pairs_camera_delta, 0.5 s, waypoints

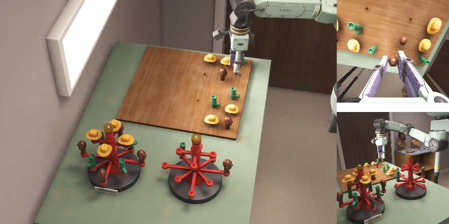R 231 -161 1860, 1 70 72, 2 -72 70, 24. Base. Camera 1320, -2 -70 -71

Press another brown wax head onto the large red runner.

position x=-55 y=+76 z=-106 rotation rx=-1.0 ry=-28.9 rz=-29.3 grip=-24 | base forward=+0 left=+0 turn_left=+0.0
